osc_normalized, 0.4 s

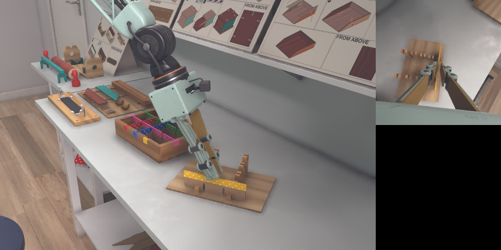R 631 -825 84, 24 -38 -90, -85 -53 0, 15. Camera 122 -1495 584, 50 76 -41, 84 -55 -1

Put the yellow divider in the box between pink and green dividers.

[-0.002, 0.003, -0.074, 0.000, 0.000, 0.000, 0.83]
